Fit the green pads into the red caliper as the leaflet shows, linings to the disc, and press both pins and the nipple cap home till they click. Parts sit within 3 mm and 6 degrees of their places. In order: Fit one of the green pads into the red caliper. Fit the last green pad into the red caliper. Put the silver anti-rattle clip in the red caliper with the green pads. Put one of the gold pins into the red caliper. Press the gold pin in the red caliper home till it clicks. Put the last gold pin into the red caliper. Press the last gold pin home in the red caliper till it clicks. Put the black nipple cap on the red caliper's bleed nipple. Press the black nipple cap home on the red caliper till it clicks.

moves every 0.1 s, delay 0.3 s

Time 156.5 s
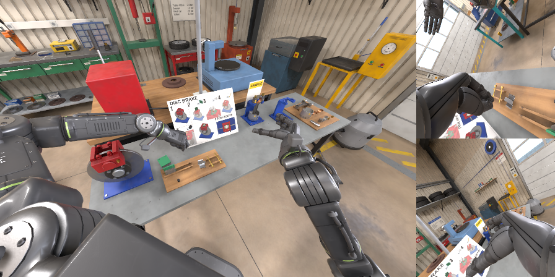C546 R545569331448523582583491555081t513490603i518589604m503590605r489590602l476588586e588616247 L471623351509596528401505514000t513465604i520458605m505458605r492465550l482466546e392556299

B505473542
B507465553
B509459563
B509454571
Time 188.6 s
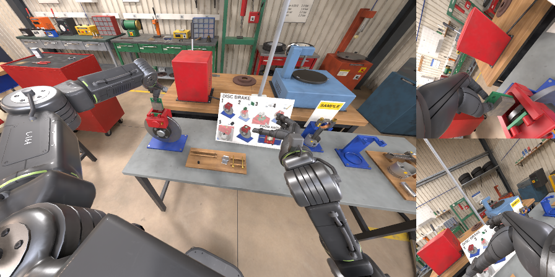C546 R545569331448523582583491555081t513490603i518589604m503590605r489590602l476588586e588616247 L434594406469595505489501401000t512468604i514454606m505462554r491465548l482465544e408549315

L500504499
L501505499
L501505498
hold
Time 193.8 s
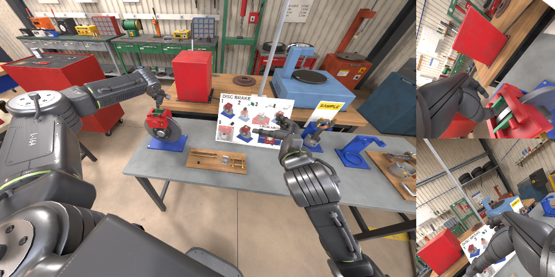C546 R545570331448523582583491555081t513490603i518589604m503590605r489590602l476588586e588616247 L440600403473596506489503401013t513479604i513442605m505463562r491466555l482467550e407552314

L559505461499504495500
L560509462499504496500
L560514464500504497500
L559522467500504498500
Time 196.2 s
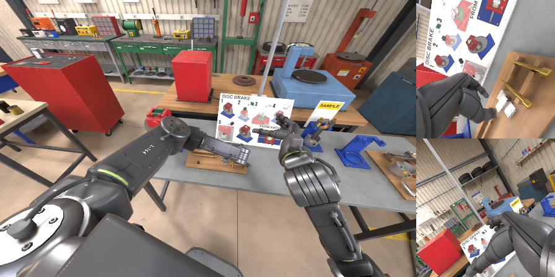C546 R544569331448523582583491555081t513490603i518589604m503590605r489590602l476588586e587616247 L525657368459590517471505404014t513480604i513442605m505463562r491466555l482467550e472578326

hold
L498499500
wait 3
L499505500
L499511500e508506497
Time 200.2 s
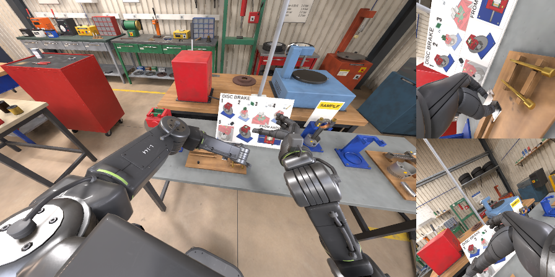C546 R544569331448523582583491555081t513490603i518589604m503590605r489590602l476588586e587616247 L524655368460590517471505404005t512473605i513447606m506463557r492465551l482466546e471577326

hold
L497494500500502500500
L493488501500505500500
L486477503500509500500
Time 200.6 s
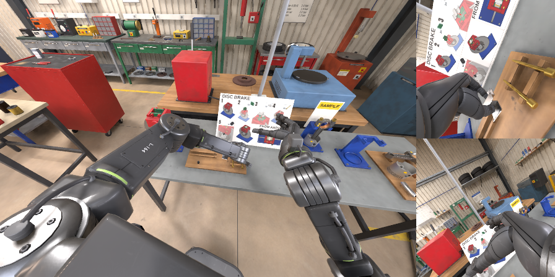C546 R544569331448523582583491555081t513490603i518589604m503590605r489590602l476588586e587616247 L524655368459590517471505404005t512473605i513447606m506463557r492465551l482466546e471576326

L479468505500513500500
L472456508500517500500
L467448509500520500500e442458508
L464442510500523500500t500494498e438455503
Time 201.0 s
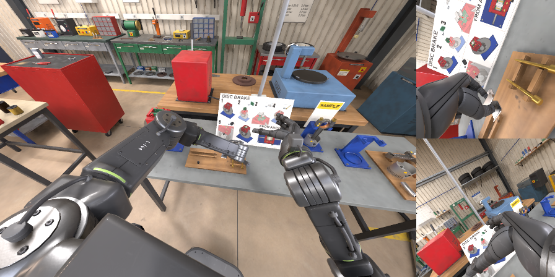C546 R544569331448523582583491555081t513490603i518589604m503590605r489590602l476588586e587616247 L522650369461590520464505407005t512473605i513447606m506463557r492465551l482466546e464571329

Re500499500 L463440510500523500500t500493498i501506498m500500499e436456496
L463440510500524500500t500492498i501508498r500500499l500500499e435459489
L463440510500524501500t501491498m500500498
L462441511500524501500r500499498
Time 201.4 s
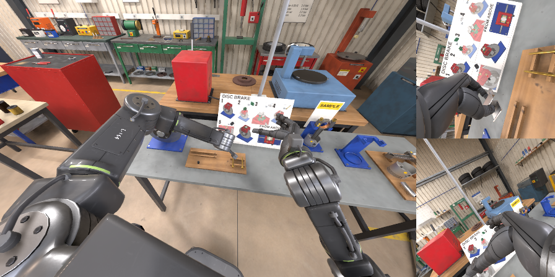C546 R544569331448523582583491555081t513490603i518589604m503590605r489590602l476588586e588616247 L511633372467590529443505418005t512473605i513447606m506463557r492465551l482466546e443557330

L460443512499524500500l500499499
L456449514499524500500i501509497m500500499
L452455516499524500500e450490470
L446464518500523500500
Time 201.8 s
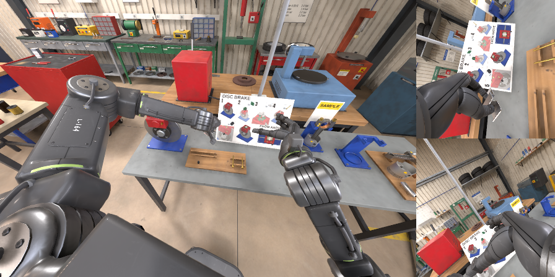C546 R544569331448523582583491555081t513490603i518589604m503590605r489590602l476588586e588616247 L499613376475589537422505437005t512472605i513447606m506463555r492465549l482466545e422545323

L442473522500523500500
L438483524500522499500
L436492526501521499500
L435499526501521499500
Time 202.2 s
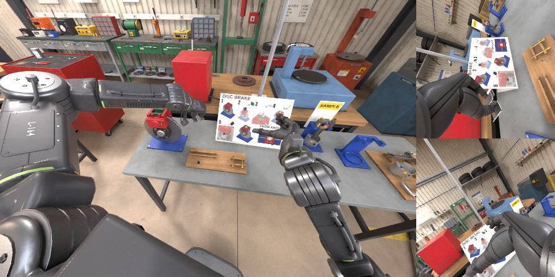C546 R545569331448523582583491555081t513490603i518589604m503590605r489590602l476588586e588616247 L483599382486590542408504461005t512473605i513448605m506463555r492464549l482465544e406543313

L435503526501520500500
L436504525500520500500
L437505525501519500500
L443506522501518500500e521507520
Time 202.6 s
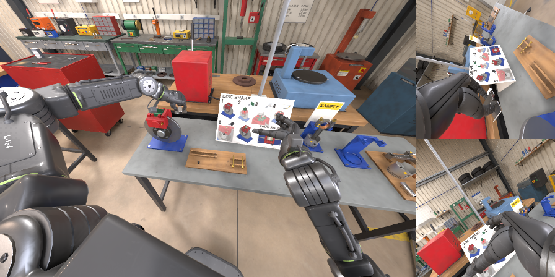C546 R545569331448523582583491555081t513490603i518589604m503590605r489590602l476588586e588616247 L461597391497590544401504485005t512473605i513448605m506463555r492464549l482465544e400550308

L451508519501516500500
L467510512501511501500
L482512506501506501500
L493510501
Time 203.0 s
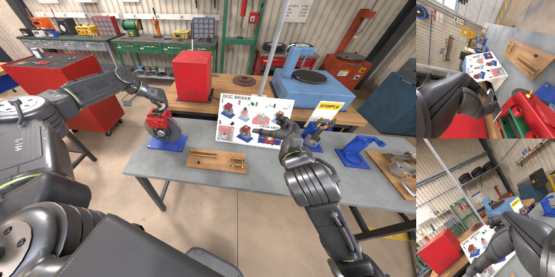C546 R545569331448523582583491555081t513490603i518589604m503590605r489590602l476588586e588616247 L440599399508590543400505507005t512473605i513448605m506463555r492464549l482465544e405553313

L498505499t500492498i501507498
Lt500494498i501505499m500500501l501501500
Lr500501501l501501501
Lm500500502
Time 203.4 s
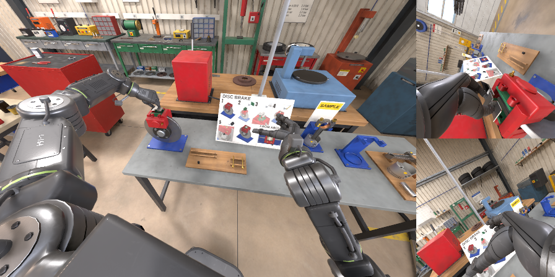C546 R545569331448523582583491555081t513490603i518589604m503590605r489590602l476588586e588616247 L433603402511589543401505515005t512473605i513448605m506463555r492464549l482465544e409555316

Lr500501502
hold
hold
L502498497
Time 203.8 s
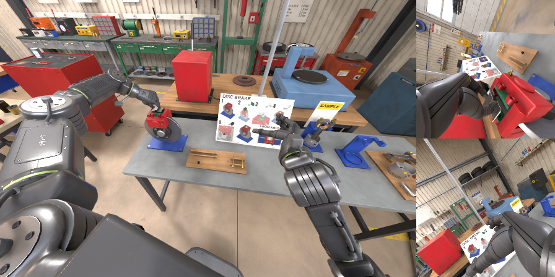C546 R545569331448523582583491555081t513490603i518589604m503590605r489590602l476588586e588616247 L433603402511590543401505515005t511473605i513447606m506463556r492465550l482466545e409555316

hold
L502498497
hold
hold
hold
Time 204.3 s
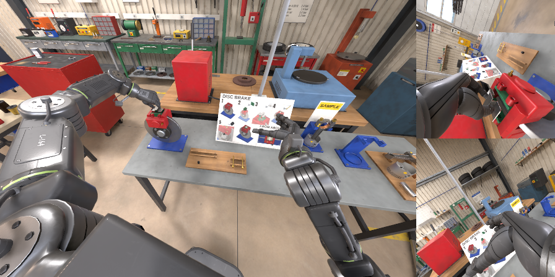C546 R545569331448523582583491555081t513490603i518589604m503590605r489590602l476588586e588616247 L433603402511590543401504515005t511473605i513447606m506463557r492466551l482466545e409555316

L501500498500499499500
L500501498499498498500
L500502497499498497500
L499502497499498497500t501495499l500500501
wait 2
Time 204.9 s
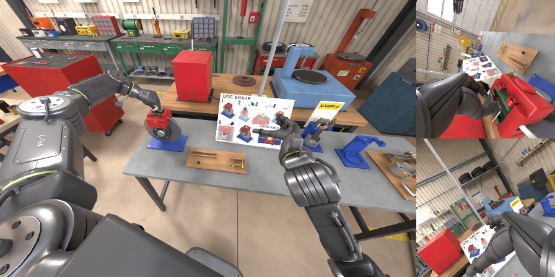C546 R545569331448523582583491555081t513490603i518589604m503590605r489590602l476588586e588616247 L433604402511590543401506514005t511473605i513447606m506463557r492466551l482466545e408556316

hold
L501500498
L501501498
L500502498
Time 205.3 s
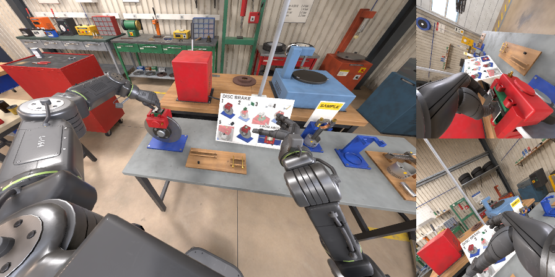C546 R545569331448523582583491555081t513490603i518589604m503590605r489590602l476588586e588616247 L433604402513590542401508512005t512473605i513447606m506463557r492466551l482466546e408556315

L500502499
hold
L501501498
hold
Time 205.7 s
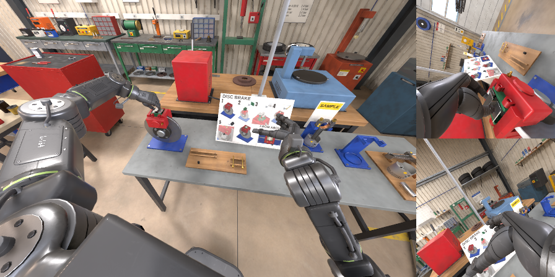C546 R545569331448523582583491555081t513490603i518589604m503590605r489590602l476588586e588616247 L433605402513590542401508512005t512473605i513447606m506463557r492466551l482466546e408557316

hold
hold
L501501498
L501503499501499501500
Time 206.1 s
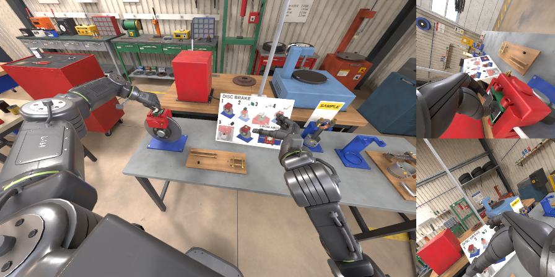C546 R545569331448523582583491555081t513490603i518589604m503590605r489590602l476588586e588616247 L433606402513590542401508512005t512473605i513447606m506463557r492466551l482466546e408557316

L501505499
L501505498e501508501
L501504497500500500500
hold
hold
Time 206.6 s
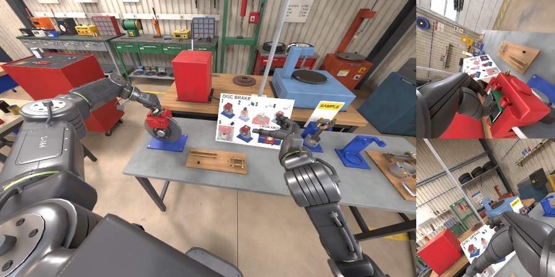C546 R545569331448523582583491555081t513490603i518589604m503590605r489590602l476588586e588616247 L433608402512589543401507512005t512473605i513447606m506463557r492466551l482466546e408558315

Lt502494498
hold
hold
Lt501497499i500503499
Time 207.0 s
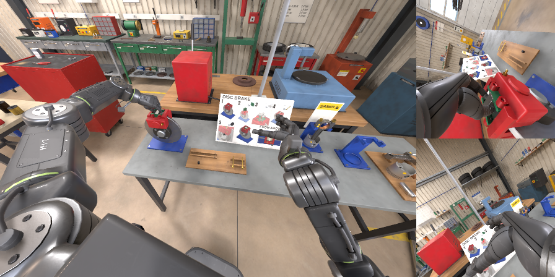C546 R545570331448523582583491555081t513490603i518589604m503590605r489590602l476588586e588616246 L433609402512590543401508512005t511473605i513447606m506463557r492466551l482466546e408560315

Lt499500500i500501500
Lt500501500i500499500
Lt500502500i500498500
Lt500502500i500497500
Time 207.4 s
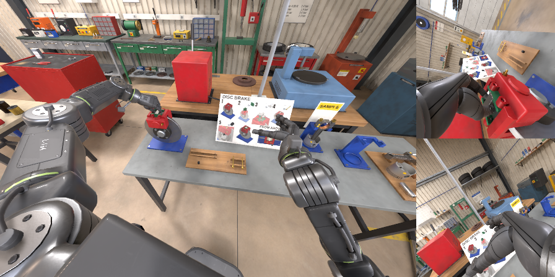C546 R545570331448523582583491555081t513490603i518589604m503590605r489590602l476588586e588616246 L433609402512590543401508512007t511475605i513446606m506463557r492466551l482466546e408560315

Lt500503500i500497500
Lt500504500i500497500
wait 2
Li500499500
hold
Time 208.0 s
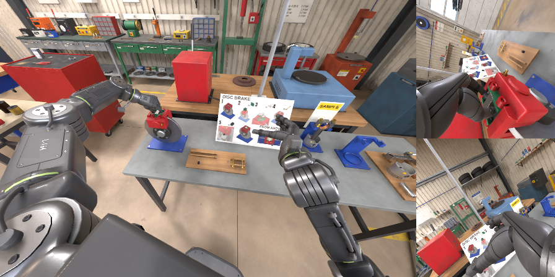C546 R545570331448523582583491555081t513490603i518589604m503590605r489590602l476588586e588616246 L433609402512590543401508512012t511478604i513443606m506463557r492466551l482466546e408560315

hold
L500493499
L501487498
L503478494m500500502r500500501l500500501
L505473489t501500500i500501500m500500504r500500502
L506473487m500500504r500500503l500500501
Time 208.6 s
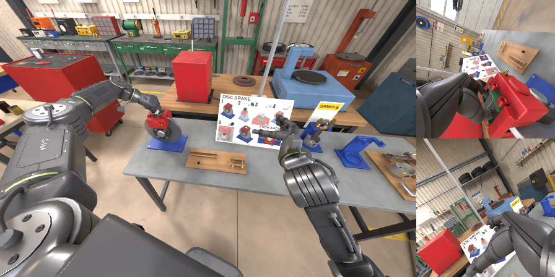C546 R545570331448523582583491555081t513490603i518589604m503590605r489590602l476588586e588616246 L433608402512590543401508512014t511479604i513442606m506463557r492466551l482466546e408559315

L505478487m500500503r500500502l500500501
L504486491r500500502l500500501
Li499500500m500500501l500500501
Ll500500501
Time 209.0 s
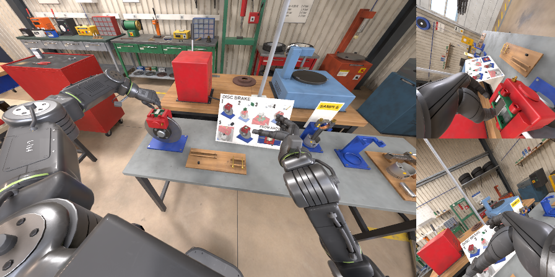C546 R545570331448523582583491555081t513490603i518589604m503590605r489590602l476588586e588616246 L435599399512589543401507511013t512479604i513443606m506463561r492466553l482466547e403556311

Lm499500501r500500501
hold
hold
Li500499500m500500501
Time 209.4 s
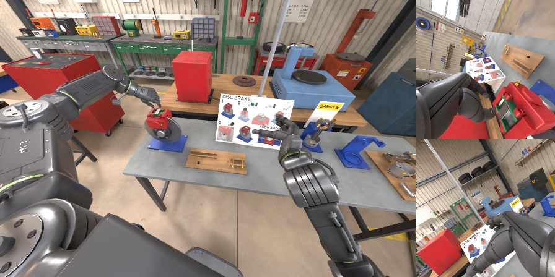C546 R545570331448523582583491555081t513490603i518589604m503590605r489590602l476588586e588616246 L435598398512590543401508512013t512479604i512442606m505463562r492466555l481466549e402555311

Lt500507501i500491501m500499510
Lt500518501i502480501m499489528l501501501
Lt500527500i505474499m498463540
Lt501525498i505479498m499452532
Li506487497m501462515
Lm502478502
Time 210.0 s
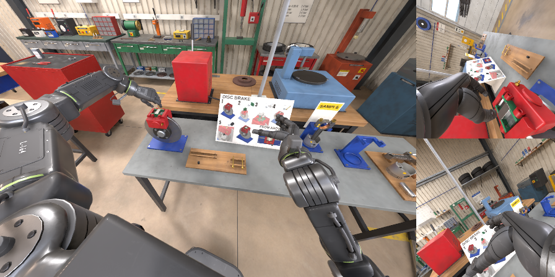C546 R545570331448523582583491555081t513490603i518589604m503590605r489590602l476588586e588616246 L435598398512590543401508512033t512490606i513429607m504460581r492466555l482467549e402555311

Lm502490499
Lm501494500
L504499497t500495501i500504500m500508500
L509499495501500501500t500489501i500509500m500512500
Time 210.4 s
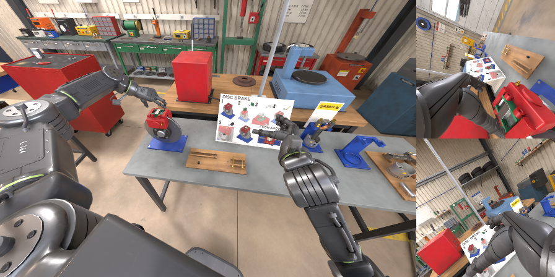C546 R545570331448523582583491555081t513490603i518589604m503590605r489590602l476588586e588616246 L435598398512590543401508512081t513510604i520414605m505414605r492466555l482467550e402555311

L520500490503500501500t500486501i500509500m500512500
L534501484505500502500t500488500m500511500
L547503477507501502500t500489500i500506499m500512500
Re500500502 L557504473508501503500t499488500i500509499m500512500e491497490
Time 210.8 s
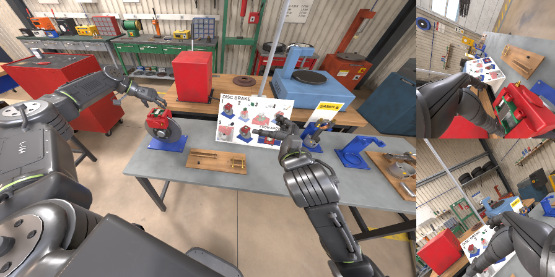C546 R545570331448523582583491555081t513490603i518589604m503590605r489590602l476588586e588616246 L437598397511589543401507512069t513503605i520422607m505421605r492466555l482467550e401555309

L563504470509501503500t500488500i500510500m500512500e495496494
L566504470509501503500t500489500i500511500m500511500e500496500
L565506469509501502500t500492500i500511500m500505500e504497504
L564510469509501502500t500497500i500506500m500504500e509496509
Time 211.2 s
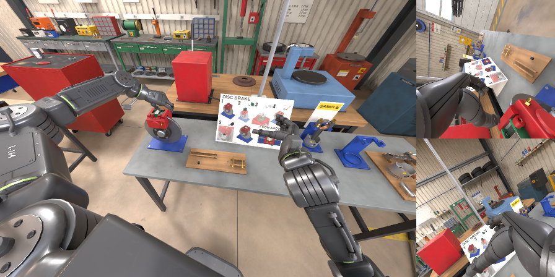C546 R545570331448523582583491555081t513490603i518589604m503590605r489590602l476588586e588616247 L453599391508586550401502512043t513488605i520431605m505434605r492466555l482467550e398555306

L562515469509500502500t500501500i500501500m500501500e513495513
L561521468509501501500t500495499i500502499m500504499e519498518
L558526468509501500500t500498500i500502500m500501500
L555533467509501499500t500496499i500503499m500502499
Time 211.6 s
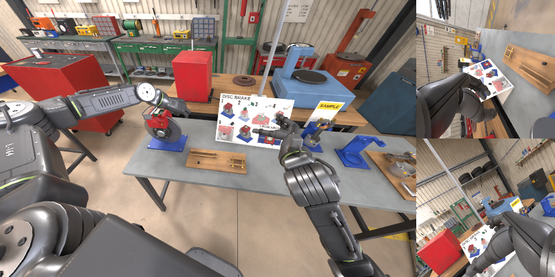C546 R545570331448523582583491555081t513490603i518589604m503590605r489590602l476588586e588616247 L474602382505581559401497512025t513480605i520442606m505442605r492466555l482467550e400553308

L550538468509501498500t500501500i500501500m500499500
L546543468508501497500t500501500
L543547469508501497500
L541550470508500497500
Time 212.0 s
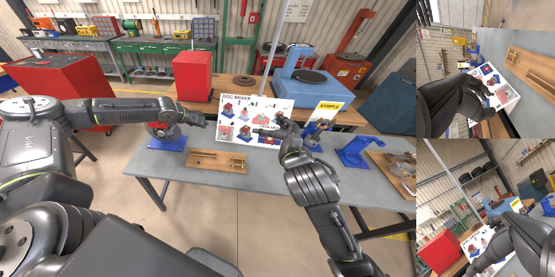C546 R545569331448523582583491555081t513490603i518589604m503590605r489590602l476588586e588616247 L493611372504574567401495512020t513477604i520444605m505445605r492466555l482467550e407556315

L540551471508500497500
L539551472508500497500
L538551472508500497500
L538552471508500497500e536555493
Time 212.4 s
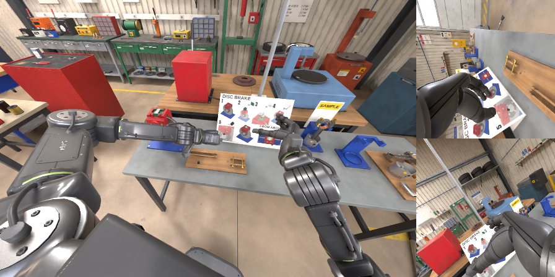C546 R545569331448523582583491555081t513490603i518589604m503590605r489590602l476588586e588616247 L509627362507568573401496513022t513478604i520444605m505444605r492466555l482467550e416573319

L537550472508500497500
L535547474507500498500
L529539479506499498500
L520529484504499499500
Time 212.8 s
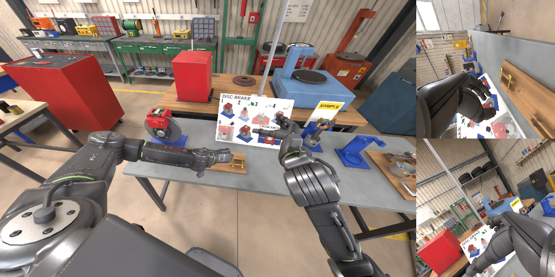C546 R544569331448523582583491555081t513490603i518589604m503590605r489590602l476588586e588616247 L522644353510561579401499513022t513478604i520444605m505444605r492466555l482467550e427591317

L511519490503499499500
hold
L501504498501500500500
hold
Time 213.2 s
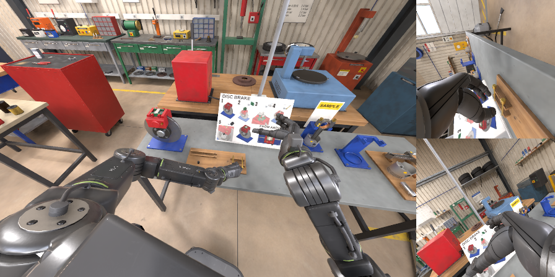C546 R544569331448523582583491555081t513490603i518589604m503590605r489590602l476588586e588616247 L532657346511555583401500513022t513478604i520444605m505444605r492466555l482467550e436603312

hold
hold
hold
hold
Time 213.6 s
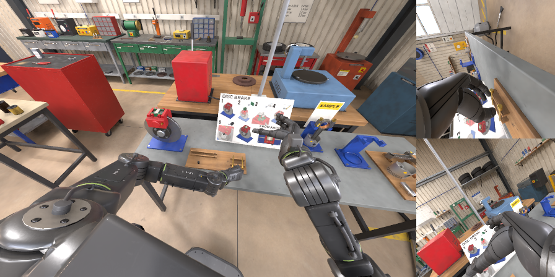C546 R544569331448523582583491555081t513490603i518589604m503590605r489590602l476588586e588616247 L533658346511554583401500513022t513478604i520444605m505444605r492466555l482467550e436604312

L499499501
L498500501
hold
L499500500
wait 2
L501502504
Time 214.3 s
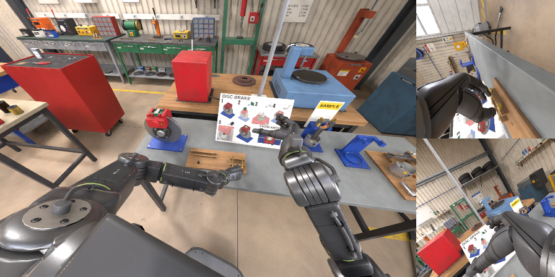C546 R544569331448523582583491555081t513490603i518589604m503590605r489590602l476588586e588616247 L532659346511554583401500513022t513478604i520444605m505444605r492466555l482467550e436604312

L501506509
L502509514
L502511517
L502510515
L502508512
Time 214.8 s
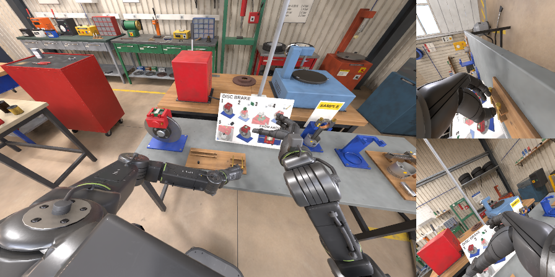C546 R544569331448523582583491555081t513490603i518589604m503590605r489590602l476588586e588616247 L533660348511554583401500513022t513478604i520444605m505444605r492466555l482467550e437604312

L501505507
hold
hold
Lt500497500i500502500m500502500
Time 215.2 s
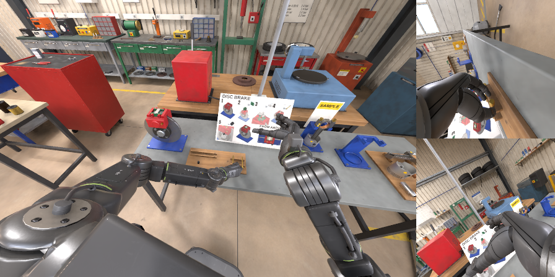C546 R544569331448523582583491555081t513490603i518589604m503590605r489590602l476588586e588616247 L533663353511554583401500513022t513478604i520444605m505444605r492466555l482467550e439605312

Lt500495500i500504500m500504500
Lm500504500
Lt500496500i500504500m500504500
Lt500496500i500504500m500504500
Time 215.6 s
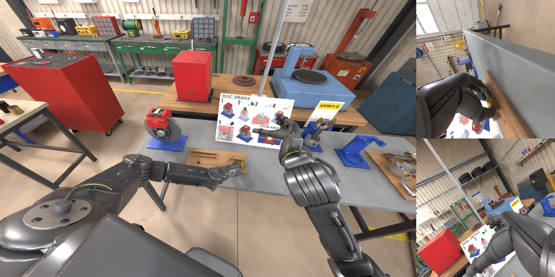C546 R544569331448523582583491555081t513490603i518589604m503590605r489590602l476588586e588616247 L533664354511554583401500513018t513476604i520445605m505445605r492466555l482467550e440605312

Lt500496500i500504500m500504500
Lt500496500i500504500m500504500
Lt500501500i500499500m500505500
Li500499500m500505500
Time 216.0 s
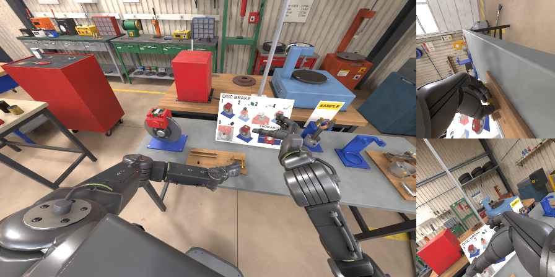C546 R544569331448523582583491555081t513490603i518589604m503590605r489590602l476588586e588616247 L533664354511554583401500513009t513472605i520450605m505450605r492466555l482467550e440605312

Lt500497500i500502500m500500499
Lt501491498i500505499m500500499
Li499505499m500501499r500500497l500500498
Lt501493498m500503499
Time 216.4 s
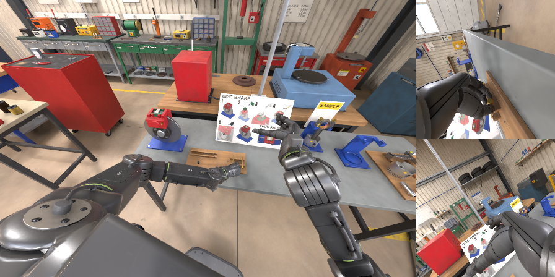C546 R544569331448523582583491555081t513490603i518589604m503590605r489590602l476588586e588616247 L533664354511554583401500513008t513473605i520450606m505454605r492466555l482467550e440605312

Lt501493498
L500499499t501492497i499506498m500504498r500500498l501500498
Lr500500498
Lr500500498l501500498
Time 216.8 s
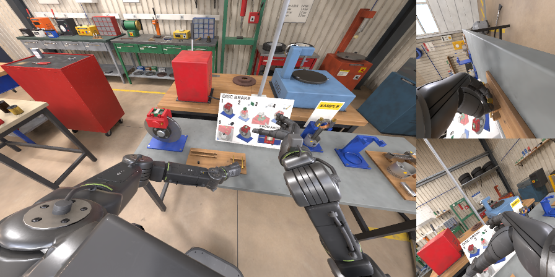C546 R544569331448523582583491555081t513490603i518589604m503590605r489590602l476588586e588616247 L533664354511554583401500513005t513470605i520451606m505453605r492466553l482467548e440605312

Li499505498m499503499r500500498l500500498
hold
L500497499r500500498
L500492499
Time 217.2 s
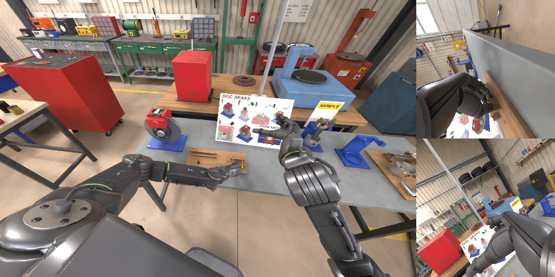C546 R544569331448523582583491555081t513490603i518589604m503590605r489590602l476588586e588616247 L533664354511554583401500513005t513470604i520451605m506454604r492466550l483467546e440605312

L500485499
L500477499m500501500r500499499l500499499
L500473499e496482512
L499474500e496483512
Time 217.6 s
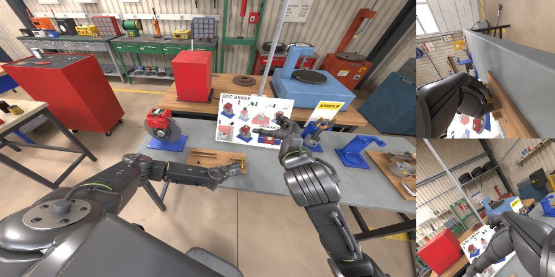C546 R544569331448523582583491555081t513490603i518589604m503590605r489590602l476588586e588616247 L533662354511554583401500513004t512470604i520451605m505455604r492466549l482467545e439604312

L500481500e498487509
L500489500i499506498r499499499l500499499e499494504
hold
hold
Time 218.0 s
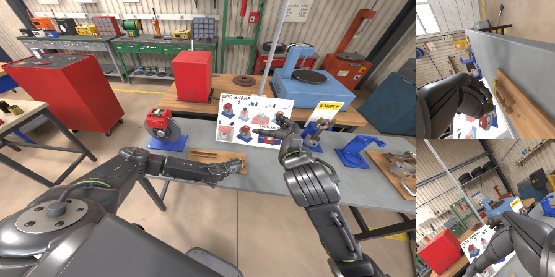C546 R544569331448523582583491555081t513490603i518589604m503590605r489590602l476588586e588616247 L533654354511554583401500513004t512469604i520451605m505455605r492465548l482466544e437599316

hold
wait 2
L495497499500500502500
L490493499501500504500
L480485499502500507500
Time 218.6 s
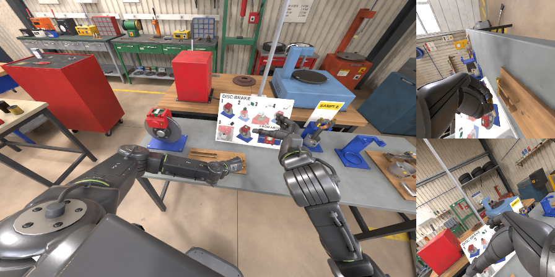C546 R544569331448523582583491555081t513490603i518589604m503590605r489590602l476588586e588616247 L534653354511554583401500513004t512469604i520451605m505455605r491464547l482465543e437598316

L470479499503501509500
L459471500504501512500t502492498i498507498
L451468500505501514500t502491497m500501499
L446466502505501515500t502490497i498508497
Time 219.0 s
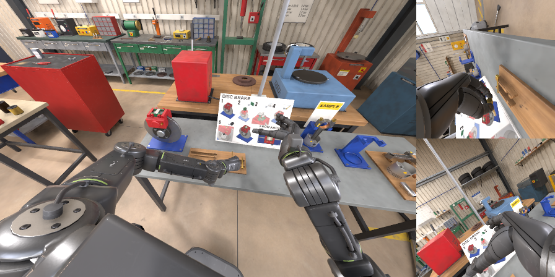C546 R544569331448523582583491555081t513490603i518589604m503590605r489590602l476588586e588616247 L528649354508554584401493513004t512469604i520451605m505455605r491464547l482465543e433594318

L444467503505500516500t502489497m500502499
L442469505505500515500i499509496
L441471506504500514500i499509497e459461487
L440474508504500513500
